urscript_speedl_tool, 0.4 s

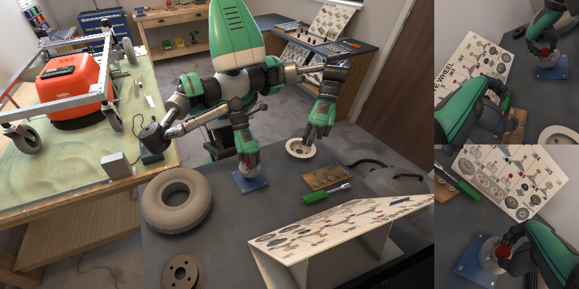R 82 579 509, -2 100 -2, 33 -1 -94, 22, tips 15 27 124, 25 64 125, 6 64 125, -10 43 56, -22 42 50. L 295 505 545, 0 100 -1, 50 1 87, 44, tips 16 -17 124, 23 -76 125, 6 -76 125, -10 -40 66, -22 -39 59. Base. Camera 690, -5 69 73, 100 7 0

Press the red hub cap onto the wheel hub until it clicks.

speedl(in_tool([-0.001, 0.002, -0.013, 0.00, 0.00, 0.00]), a=5) # right
rq_move(232) # right
set_thumb([-0.005, -0.028, 0.009]) # right
set_index([0.001, 0.015, 0.005]) # right
set_middle([0.000, 0.014, 0.004]) # right
set_ring([0.000, 0.000, 0.000]) # right
set_little([-0.001, 0.000, 0.003]) # right
speedl(in_tool([0.000, 0.000, 0.000, 0.00, 0.00, 0.00]), a=5) # left
rq_move(137) # left
set_thumb([0.000, 0.000, 0.000]) # left
set_index([0.000, 0.000, 0.000]) # left
set_middle([0.000, 0.000, 0.000]) # left
set_ring([0.000, 0.000, 0.000]) # left
set_little([0.000, 0.000, 0.000]) # left
set_base([0.000, 0.000, 0.000])
